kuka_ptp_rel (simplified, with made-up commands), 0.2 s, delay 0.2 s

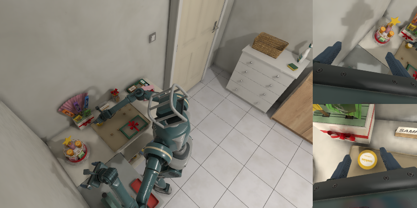R joints 85 3 -106 56 -125 55 74, 683 -16 82, 65 -3 -76, -5 -100 -1, 72. L joints -15 80 72 116 -92 101 18, 354 481 435, 74 3 -67, 5 -100 0, 110. Torso joints 384. Base. Camera -77 654 1494, 19 -57 -80, -94 -34 2

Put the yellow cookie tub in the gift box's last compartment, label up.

R: PTP_REL {A1 -1.20, A2 -0.38, A3 -0.38, A4 -1.05, A5 -0.82, A6 -0.96, A7 0.39}
